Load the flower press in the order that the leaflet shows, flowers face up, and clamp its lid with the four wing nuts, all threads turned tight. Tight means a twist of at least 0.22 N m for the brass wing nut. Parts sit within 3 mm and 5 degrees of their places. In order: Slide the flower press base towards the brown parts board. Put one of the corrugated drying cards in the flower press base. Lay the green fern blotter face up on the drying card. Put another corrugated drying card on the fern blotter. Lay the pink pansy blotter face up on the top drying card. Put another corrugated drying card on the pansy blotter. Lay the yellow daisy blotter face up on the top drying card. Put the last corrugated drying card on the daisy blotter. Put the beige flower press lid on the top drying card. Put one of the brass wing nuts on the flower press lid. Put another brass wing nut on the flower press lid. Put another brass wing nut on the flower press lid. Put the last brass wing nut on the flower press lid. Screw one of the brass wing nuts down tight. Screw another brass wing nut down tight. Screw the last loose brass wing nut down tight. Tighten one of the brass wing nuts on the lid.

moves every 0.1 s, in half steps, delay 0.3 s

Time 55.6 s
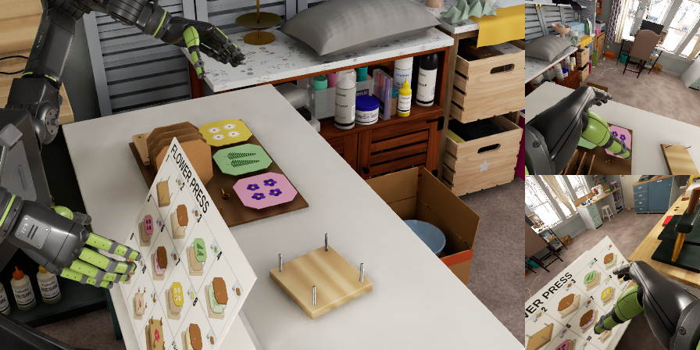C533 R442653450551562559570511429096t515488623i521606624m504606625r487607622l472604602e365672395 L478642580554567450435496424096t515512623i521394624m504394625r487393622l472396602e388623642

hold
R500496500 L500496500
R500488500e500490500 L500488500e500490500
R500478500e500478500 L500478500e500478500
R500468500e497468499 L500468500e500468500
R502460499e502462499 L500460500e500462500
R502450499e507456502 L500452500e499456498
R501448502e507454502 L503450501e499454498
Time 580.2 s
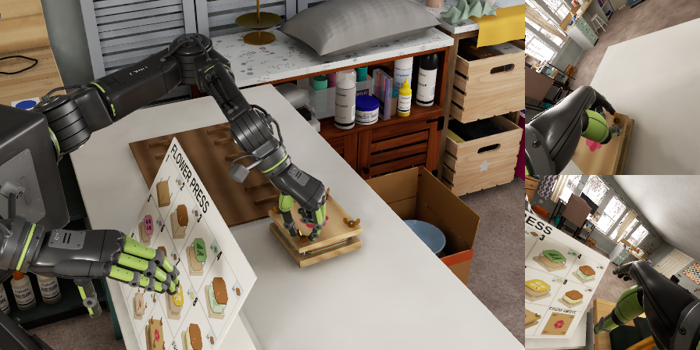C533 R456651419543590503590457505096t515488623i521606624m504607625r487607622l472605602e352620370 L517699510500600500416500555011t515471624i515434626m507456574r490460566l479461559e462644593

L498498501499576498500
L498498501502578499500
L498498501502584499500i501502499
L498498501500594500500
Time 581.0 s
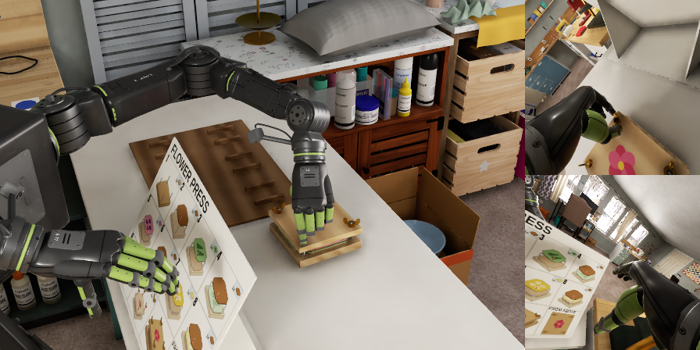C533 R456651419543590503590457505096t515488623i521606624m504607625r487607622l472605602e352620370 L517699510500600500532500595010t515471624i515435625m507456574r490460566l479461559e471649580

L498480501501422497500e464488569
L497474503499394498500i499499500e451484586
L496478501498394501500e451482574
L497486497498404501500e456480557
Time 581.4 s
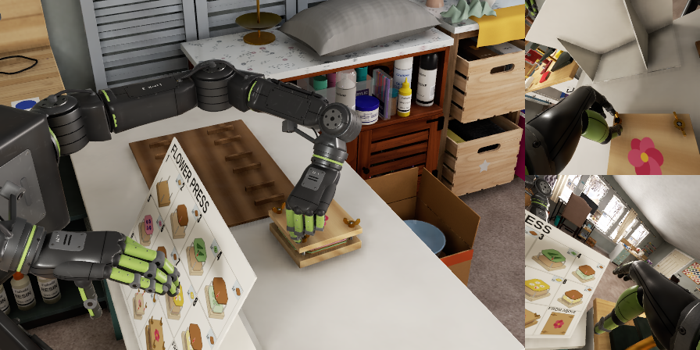C533 R456651419543590503590457505096t515488623i521606624m504607625r487607622l472605602e352620370 L517698510500600500538500593009t515471624i516437625m507456574r490460566l479461559e472648579

L498494494497414499500
L497496497497418499500
L497496499498420501500
L497498499500420500500
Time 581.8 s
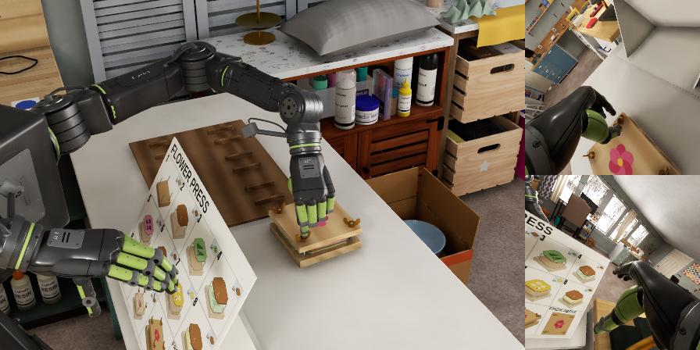C533 R456651419543590503590457505096t515488623i521606624m504607625r487607622l472605602e352621370 L516695510500600500474500597010t515471624i515436625m507456574r490460566l479461559e463645592

L497498499500418500500e505480490
L497496497500416500500
L499496498500412500500
L500498500500400500500e537468441
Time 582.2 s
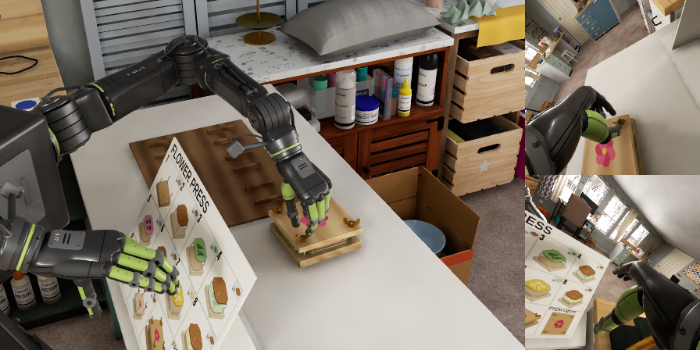C533 R456651419543590503590457505096t515488623i521606624m504607625r487607622l472605602e352621370 L516695510500600500424500565010t515471624i515436625m507456574r490460566l479461559e461643593

L500498500500392500500
L502496499502388499500
L501498502503386501500e546478398
L498496501503386501500
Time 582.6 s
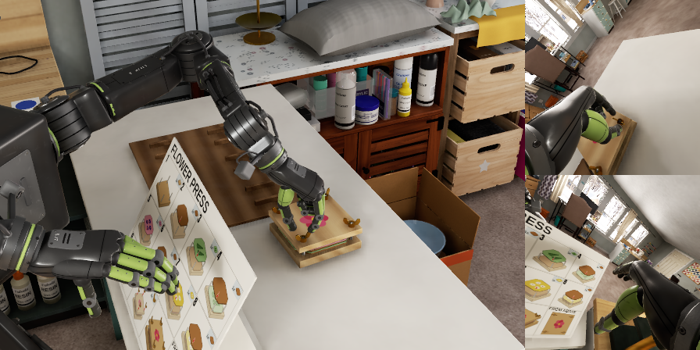C533 R456651419543590503590457505096t515488623i521606624m504607625r487607622l472605602e352620370 L517695510500600499400500502010t515471624i515436625m507456574r490460566l479461559e468637582

L498498501503398501500
L496498501501438502500
L496498501501478502500
hold
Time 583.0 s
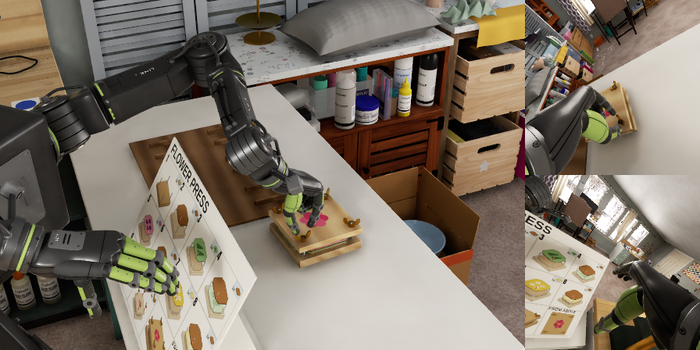C533 R456651419543590503590457505096t515488623i521606624m504607625r487607622l472605602e352620370 L517695510501600499437500422010t515471624i515436625m507456574r490460566l479461559e476634562

hold
L498498501500500500500
hold
hold
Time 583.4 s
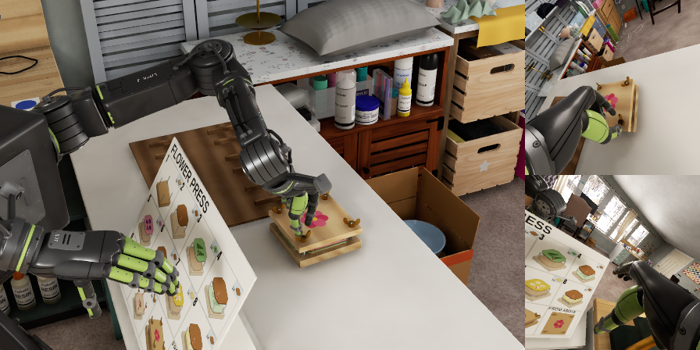C533 R456651419543590503590457505096t515488623i521606624m504607625r487607622l472605602e352620370 L517695510500600500445500416010t515471624i515436625m507456574r490460566l479461559e477634560

hold
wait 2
L498516501e501500496
L498530501500508500500
L498524501501546502500
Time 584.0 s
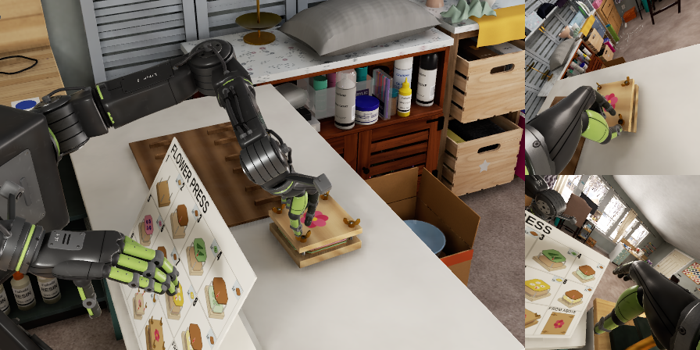C533 R456651419543590503590457505096t515488623i521606624m504607625r487607622l472605602e352620370 L517695510500600500445500416010t515471624i515436625m507456574r490460566l479461559e477634560

L498510501501588502500
L498500501500608500500e468506591
L496500499497612499500
L495500497498612501500
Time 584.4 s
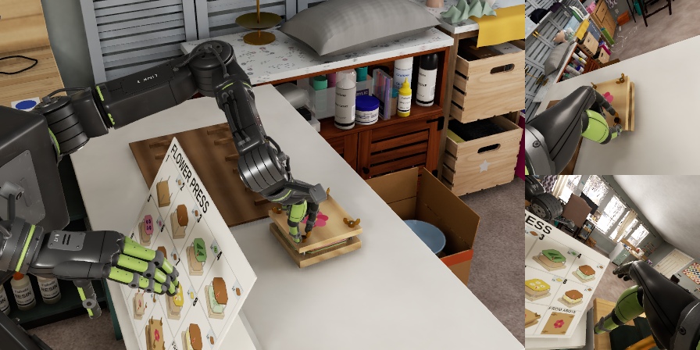C533 R456651419543590504590457505096t515488623i521606624m504607625r487607622l472605602e352621370 L517699510499600500421500439010t515471624i515435625m507456574r490460566l479461559e475636567

L497500499500610500500i500501500e454522581
L497498499497600499500
L497498499497590499500
L497498499500582500500
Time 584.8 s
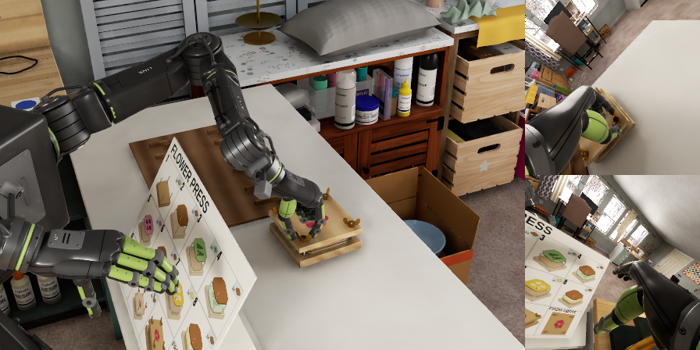C533 R456651419543590503590457505096t515488623i521606624m504607625r487607622l472605602e352621370 L517700510499600501400499507011t515471624i515434625m507456574r490460566l479461559e466640586

L497498499500578500500
L498498501499576498500
L498498501499576498500
L498498501500576500500i500501500
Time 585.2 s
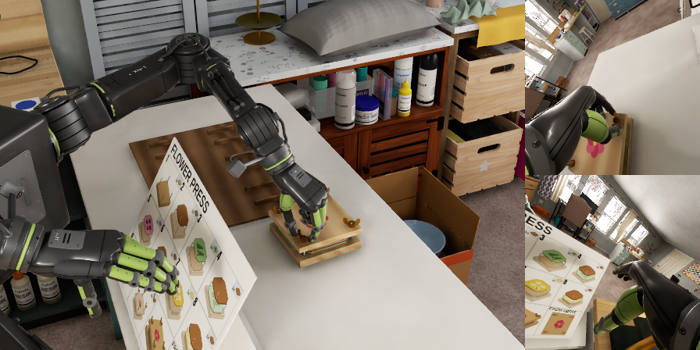C533 R456651419543590503590457505096t515488623i521606624m504607625r487607622l472605602e352621370 L517700510499600501425499566010t515471624i515435625m507456574r490460566l479461559e461643593

L498498501500580500500e523522475
L498498501500586500500
L498500501500598500500
L498498501502606499500i501502500
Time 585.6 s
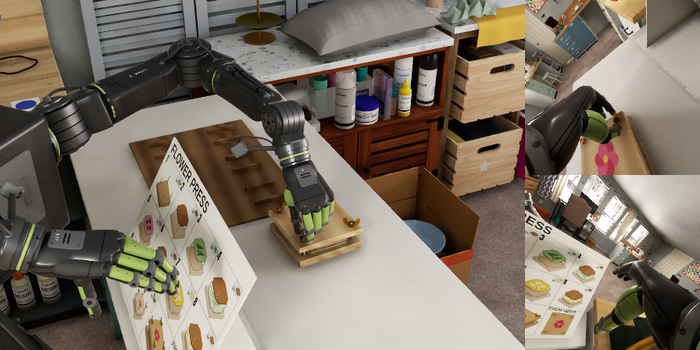C533 R456651419543590503590457505096t515488623i521606624m504607625r487607622l472605602e352620370 L517700510500600500480500598010t515471624i515435626m507456574r490460566l479461559e464647590

L498498501502610499500e552500404
L497494499500570500500
L497486499500484500500
L497480503500416500500i500501500
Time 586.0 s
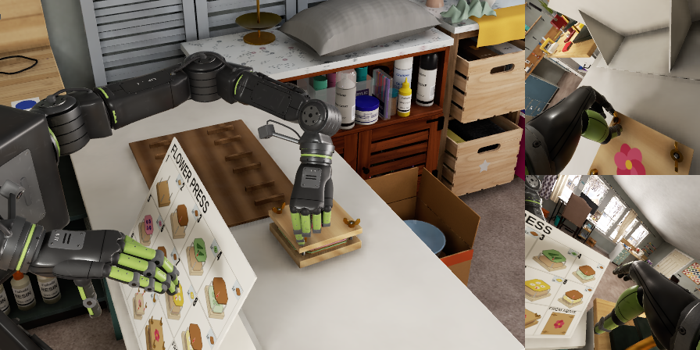C533 R456651419543590503590457505096t515488623i521606624m504607625r487607622l472605602e352620370 L517700510500600500544500590010t515471624i515435626m507456574r490460566l479461559e474649575

L497476503499394498500i499499500e449488587
L498478501499396498500e450476572
L499486496497406499500e457478555
L498494494497414499500
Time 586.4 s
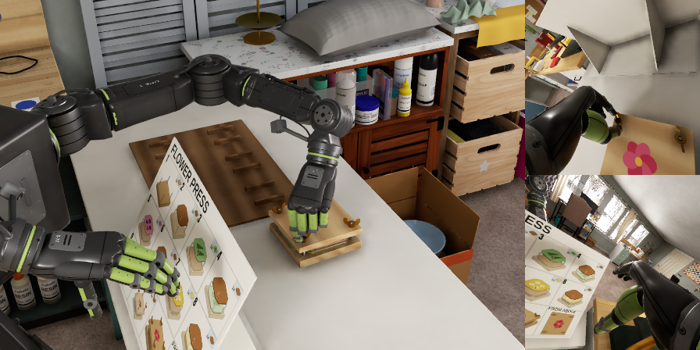C533 R456651419543590503590457505096t515488623i521606624m504607625r487607622l472605602e352620370 L516697510500600500526500597010t515471624i516437626m507456574r490460566l479461559e469647584

L497496497498418501500
L496496499498420501500
L496498499500422500500
L497498497500422500500e505478490
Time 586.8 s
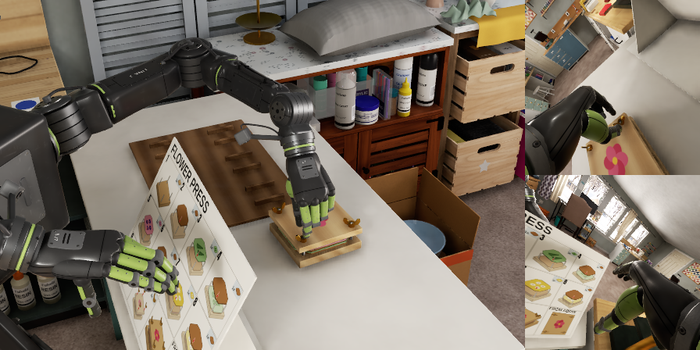C533 R456651419543590503590457505096t515488623i521606624m504607625r487607622l472605602e352621370 L517695510500600501459500591010t515471624i515436626m507456574r490460566l479461559e462644593

L499496498500416500500
L499496498500412500500
L500498500502402499500e537470441
L500498500502392499500
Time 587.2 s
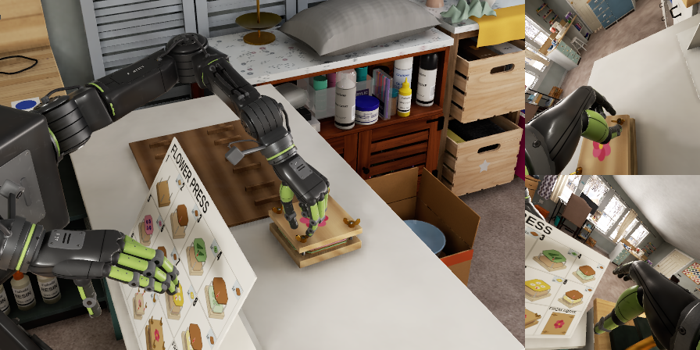C533 R456651419543590503590457505096t515488623i521606624m504607625r487607622l472605602e352621370 L516695510500600500415500553010t515471624i515436626m507456574r490460566l479461559e462640591

L502496499502388499500
L500496500502386499500e544476399
L498498501502386499500
L498498501500398500500
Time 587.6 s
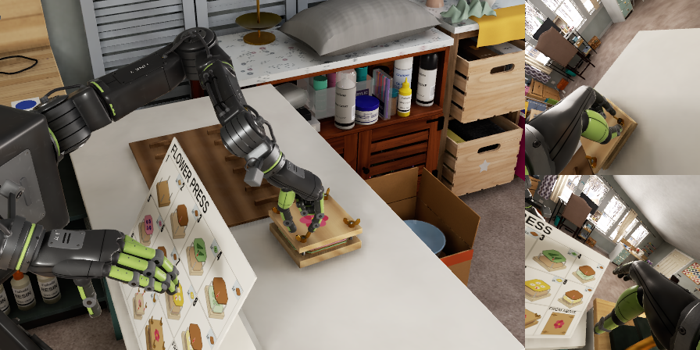C533 R456651419543590503590457505096t515488623i521606624m504607625r487607622l472605602e352620370 L517695510500600499402500481010t515471624i515436626m507456574r490460566l479461559e471635577

L496498501501438502500e516498446
hold
L496498501501496502500
hold
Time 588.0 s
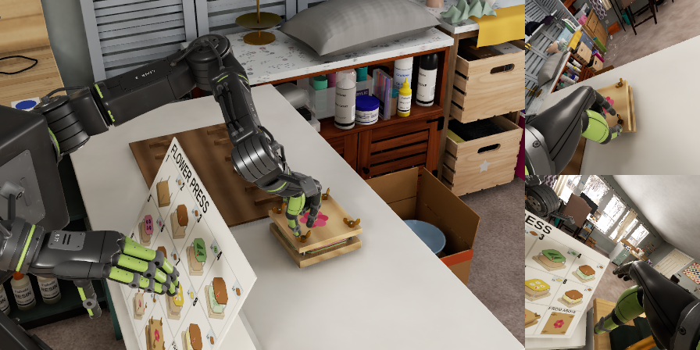C533 R456651419543590503590457505096t515488623i521606624m504607625r487607622l472605602e352620370 L517695509501600499442500419010t515471624i515436626m507456574r490460566l479461559e477633560

hold
L500498500
hold
hold
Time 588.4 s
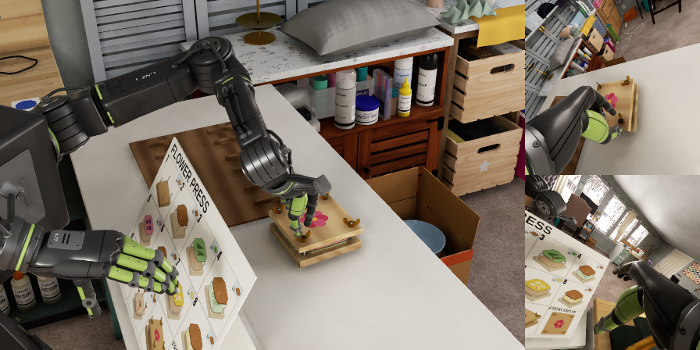C533 R456651419543590503590457505096t515488623i521606624m504607625r487607622l472605602e352620370 L517695510500600500445500416010t515471624i515436626m507456574r490460566l479461559e477633559

hold
hold
L499514503
L499528503499508498500
L499522503499546498500
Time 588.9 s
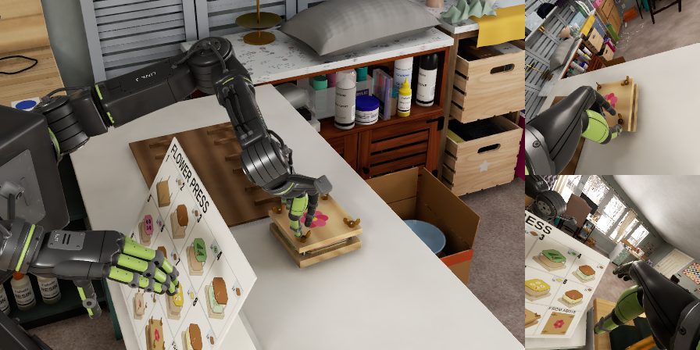C533 R456651419543590503590457505096t515488623i521606624m504607625r487607622l472605602e352620370 L517695510500600500445500416010t515471624i515436626m507456574r490460566l479461559e477633559

L498508501500588500500
L496500499500608500500e467504589
L496500499500612500500
L496500499500612500500i500501499
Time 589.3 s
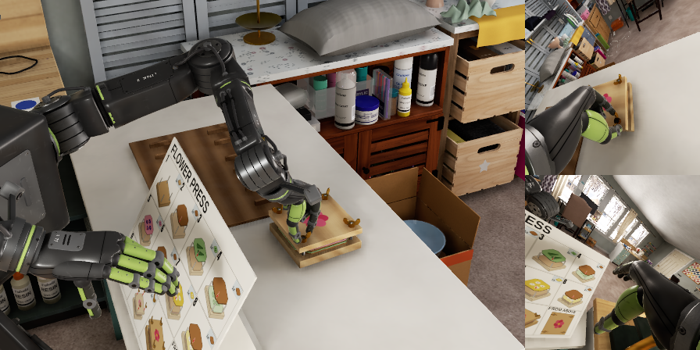C533 R456651419543590504590457505096t515488623i521606624m504607625r487607622l472605602e352620370 L517699510500600500421500439010t515471624i515435626m507456574r490460566l479461559e475635567

L496500499498610501500e453528586
L497500499498600501500
L497498499498590501500
L497498499500582500500i500502500
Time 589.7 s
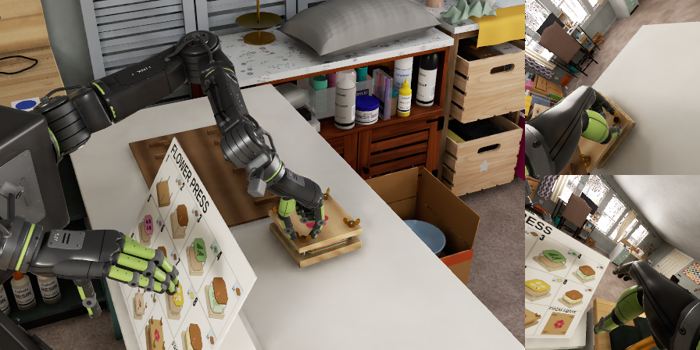C533 R456651419543590503590457505096t515488623i521606624m504607625r487607622l472605602e352620370 L517700510500600501401500516011t515471624i515434625m507456574r490460566l479461559e466639586

L498498501499578498500
L498498501499576498500i500503500
L499498503500576500500
L498498501500578500500e518526483
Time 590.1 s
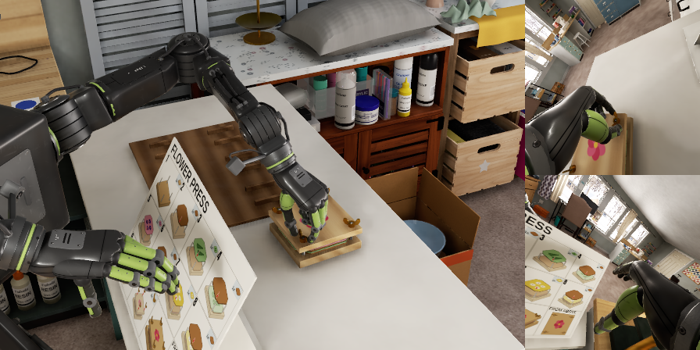C533 R456651419543590503590457505096t515488623i521606624m504607625r487607622l472605602e352620370 L517700510500600501430500572010t515471624i515435625m507456574r490460566l479461559e461643593

L498498501500582500500
L498500501500590500500i501502499
L498498501502600499500
L498498501502606499500
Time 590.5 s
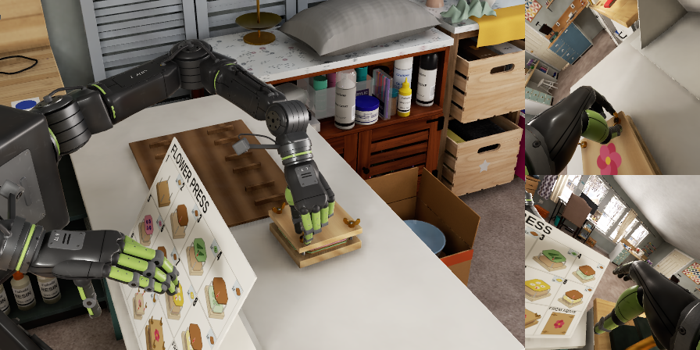C533 R456651419543590503590457505096t515488623i521606624m504607625r487607622l472605602e352621370 L517700510500600500481500598010t515471624i515435626m507456574r490460566l479461559e464647590

L498498501500610500500
L496492501500562500500i500502500
L496486501500474500500
L497480503500412500500e462484574
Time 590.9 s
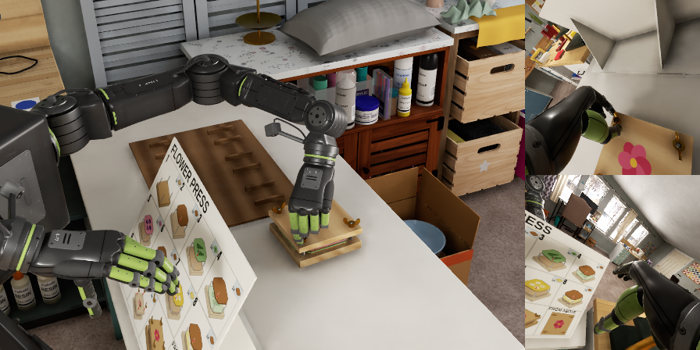C533 R456651419543590503590457505096t515488623i521606624m504607625r487607622l472605602e352620370 L517700510500600500555500584010t515471624i516435625m507456574r490460566l479461559e474650574

L497476503499394498500i499500500
L497478499499396498500i499499500
L499488496497406499500e460484551
L499494496497414499500i500499500
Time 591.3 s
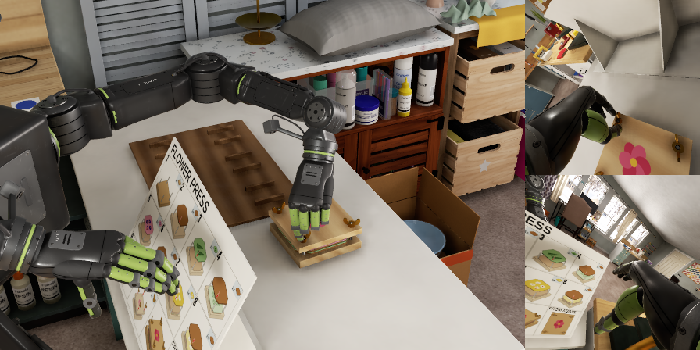C533 R456651419543590503590457505096t515488623i521606624m504607625r487607622l472605602e352620370 L516696510500600501505499600009t515471624i515437625m507456574r490460566l479461559e468648585

L497496497497418499500
L497498499498420501500
L497498499498420501500
L497496499500418500500e507482489
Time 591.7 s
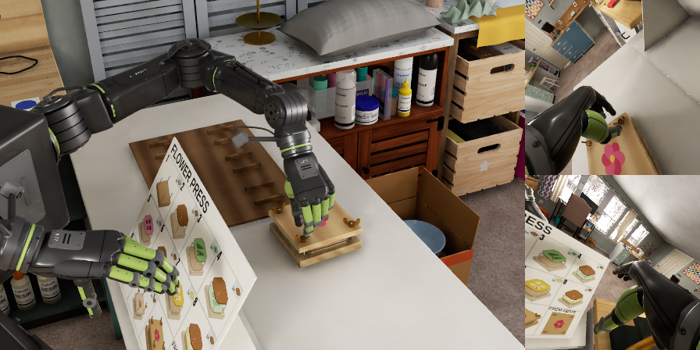C533 R456651419543590503590457505096t515488623i521606624m504607625r487607622l472605602e352620370 L517695510500600501450500587010t515471624i515436625m507456574r490460566l479461559e461645593

L499496498500416500500
L499496498500410500500e528474459
L500498500500398500500
L500496500502390499500e546466419
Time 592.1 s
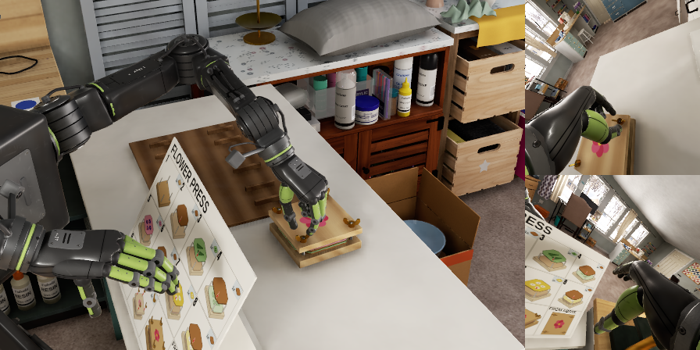C533 R456651419543590503590457505096t515488623i521606624m504607625r487607622l472605602e352620370 L517695510500600500410500543010t515471624i515436625m507456574r490460566l479461559e463642591

L500496500502388499500
L500496500502386499500e543476401
L500498500502386499500
L498498501503404501500
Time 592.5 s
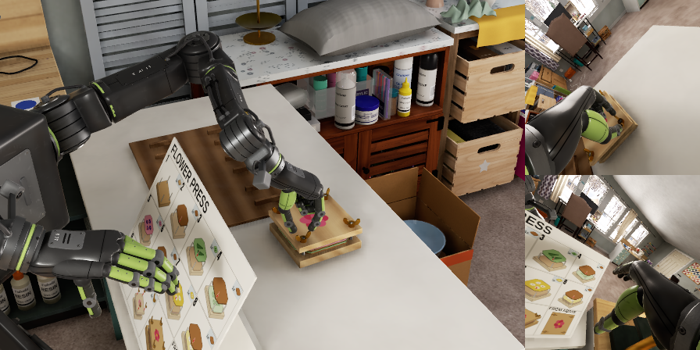C533 R456651419543590503590457505096t515488623i521606624m504607625r487607622l472605602e352620370 L517695510500600499406500467010t515471624i515436625m507456574r490460566l479461559e471636576

L496498501501448502500
L496498501501484502500
hold
hold
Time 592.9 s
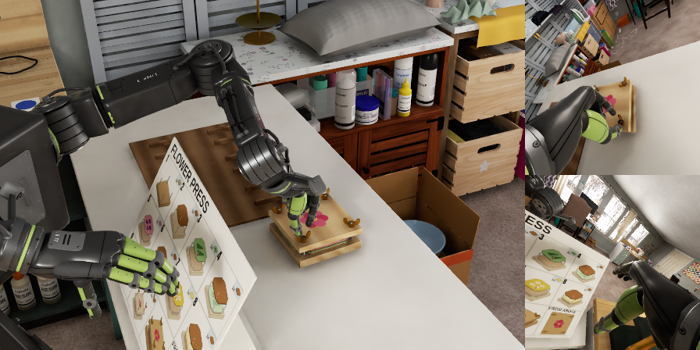C533 R456651419543590503590457505096t515488623i521606624m504607625r487607622l472605602e352620370 L517695510501600500445500416010t515471624i515436625m507456574r490460566l479461559e477635561

L498500501500500500500
hold
L498498501
hold
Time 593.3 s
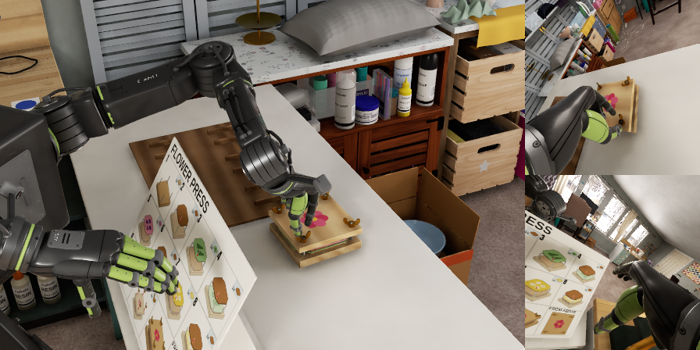C533 R456651419543590503590457505096t515488623i521606624m504607625r487607622l472605602e352620370 L517695510500600500445500416010t515471624i515436625m507456574r490460566l479461559e477635560

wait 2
L498514501
L498528501500508500500e501506502
L498524501501546502500e493502528
L498506501500588500500e478498567
L496500501498608501500
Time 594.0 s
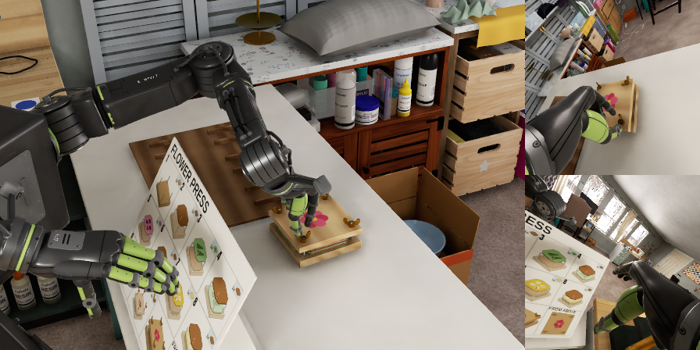C533 R456651419543590503590457505096t515488623i521606624m504607625r487607622l472605602e352621370 L517697510500600500445500417010t515471624i515436625m507456574r490460566l479461559e477636560

L496500499498612501500
L497500499498612501500
L497500499498610501500e452524584
L497498499497600499500
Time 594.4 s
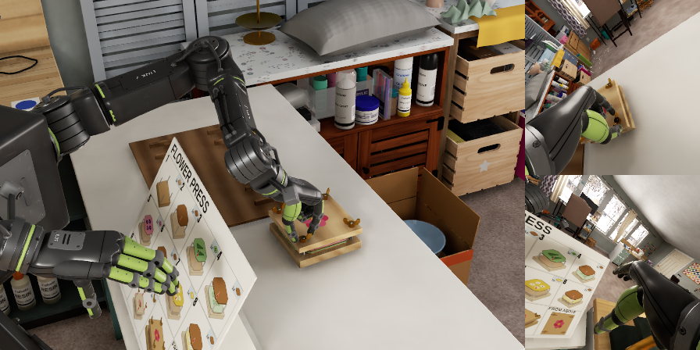C533 R456651419543590503590457505096t515488623i521606624m504607625r487607622l472605602e352620370 L517700510500600500403500476010t515471624i515435625m507456574r490460566l479461559e471638577

L497498499497590499500
L497498499500584500500
L498498501500578500500
L498498501499574498500i500502500
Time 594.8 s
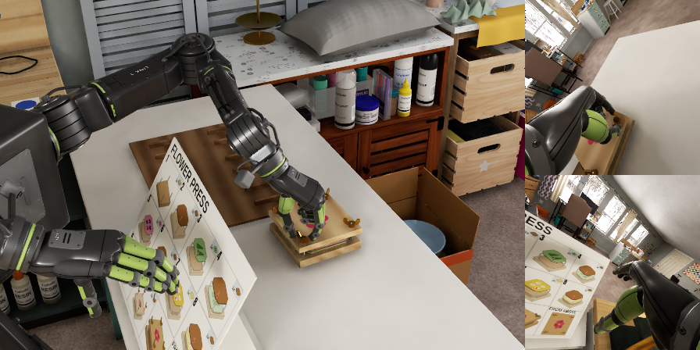C533 R456651419543590503590457505096t515488623i521606624m504607625r487607622l472605602e352620370 L517700510500600500409500541010t515471624i515435625m507456574r490460566l479461559e463643591

L498498501499574498500
L498498501499576498500
L498498501500578500500
L498498501500584500500
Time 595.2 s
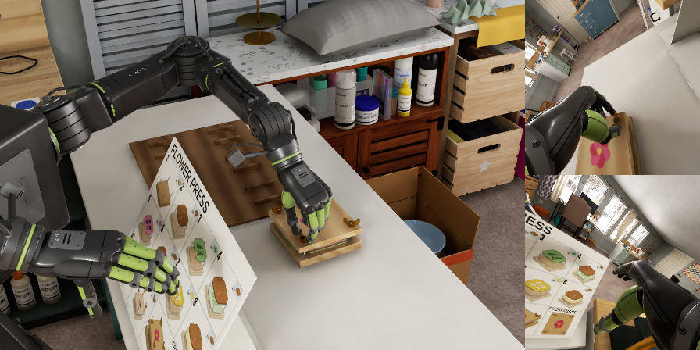C533 R456651419543590503590457505096t515488623i521606624m504607625r487607622l472605602e352620370 L517700510500600500446500584010t515471624i515435625m507456574r490460566l479461559e462645593

L498500501502594499500
L498498501502604499500
L498498501500610500500
L496494499500578500500
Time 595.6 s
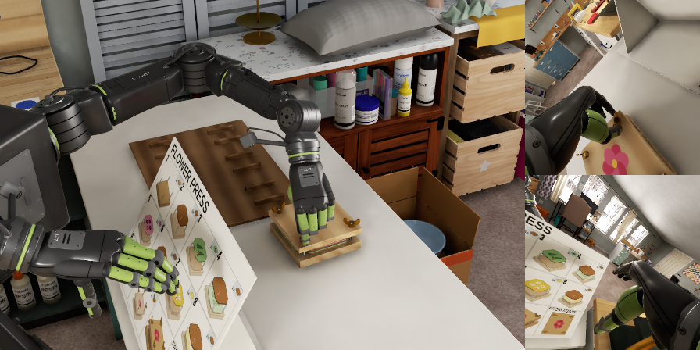C533 R456651419543590503590457505096t515488623i521606624m504607625r487607622l472605602e352620370 L517700510500600500504500600010t515471624i515435626m507456574r490460566l479461559e468648585

L496488499500494500500
L498482501502422499500e466490567
L497476503500394500500i500500499e450482584
L496476501499394498500i500499500e451480574
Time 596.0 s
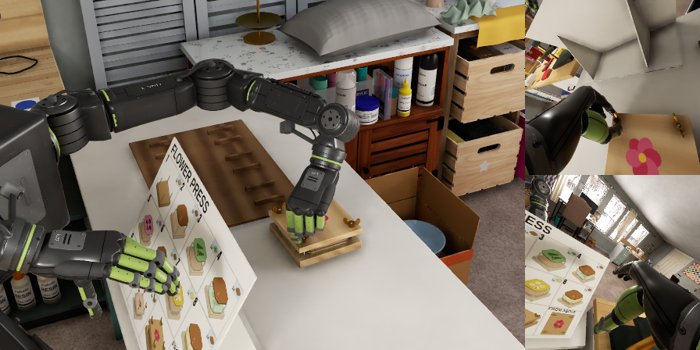C533 R457651419543590503590457505096t515488623i521606624m504607625r487607622l472605602e352620370 L517699509500600499560500580011t515472625i515436626m507456574r490460566l479461559e474649575

L497486499497404499500e458484556
L499492496497412499500
L499498496497418499500
L497496497497420499500
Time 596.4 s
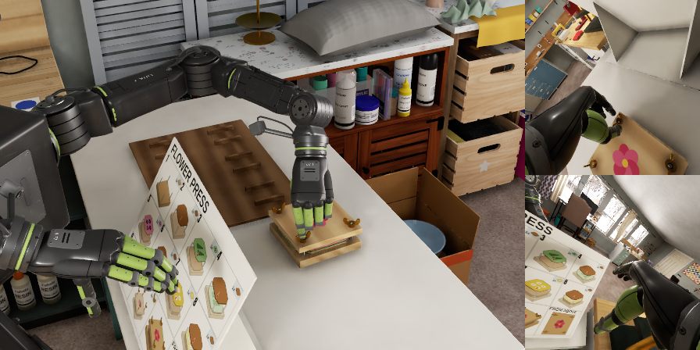C533 R456651419543590503590457505096t515488623i521606624m504607625r487607622l472605602e352620370 L516695510500600501490499600010t515471624i515436625m507456574r490460566l479461559e464646590

L496498499500420500500
L497496499500418500500e505480490
L499496498500416500500
L499496498500412500500e525472462
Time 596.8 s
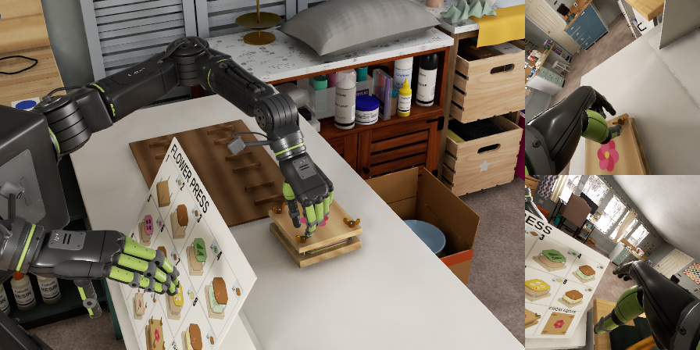C533 R456651419543590503590457505096t515488623i521606624m504607625r487607622l472605602e352620370 L516695510500600500435500576010t515471624i515435625m507456574r490460566l479461559e461644594

L500498500500402500500
L500498500502392499500
L500498500502388499500e548468406
L502496499502386499500
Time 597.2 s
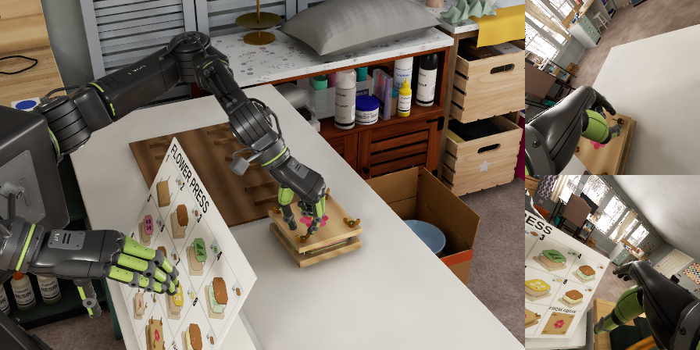C533 R456651419543590503590457505096t515488623i521606624m504607625r487607622l472605602e352620370 L517695510500600499401500512010t515471624i515435625m507456574r490460566l479461559e466639586

L501496502501386502500
L496498501501396502500e529496412
L496498501503438501500
L496498501503478501500
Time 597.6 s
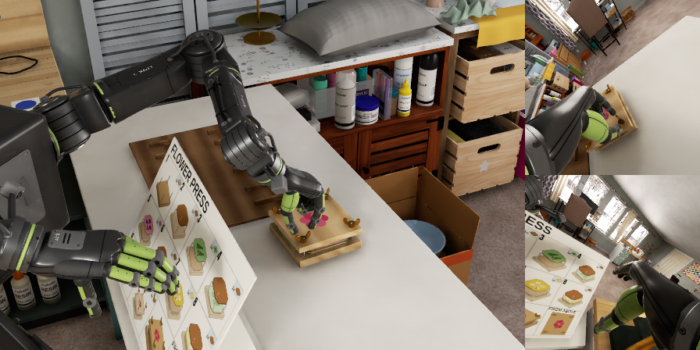C533 R456651419543590503590457505096t515488623i521606624m504607625r487607622l472605602e352620370 L517695510501600499418500443010t515471624i515435625m507456574r490460566l479461559e475634567

hold
hold
hold
hold
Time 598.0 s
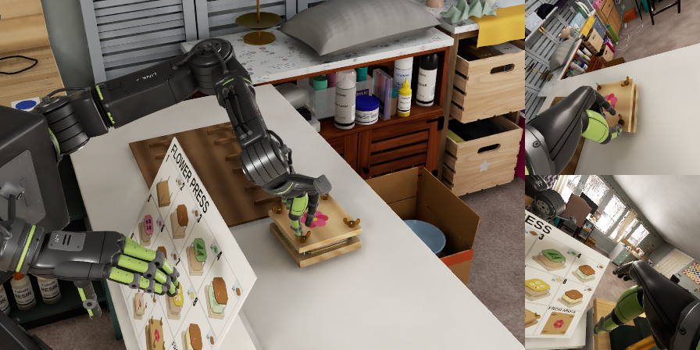C533 R456651419543590503590457505096t515488623i521606624m504607625r487607622l472605602e352620370 L517695510500600500446500416010t515471624i515435625m507456574r490460566l479461559e477634560

hold
L498500501
hold
hold
hold
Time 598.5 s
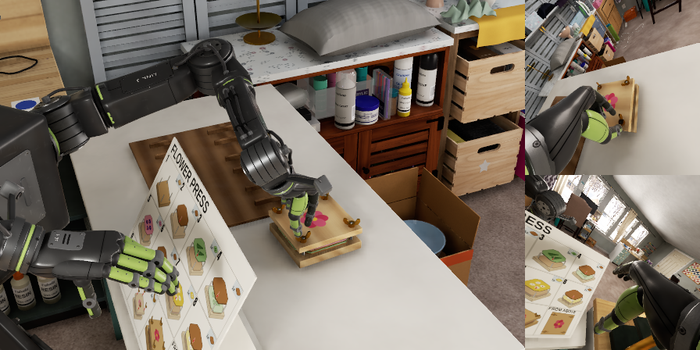C533 R456651419543590503590457505096t515488623i521606624m504607625r487607622l472605602e352620370 L517695510500600500445500416010t515471624i515435625m507456574r490460566l479461559e477634560

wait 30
L500514500
L500526500499508498500
L498522501499546498500
L497508499500588500500e478504573
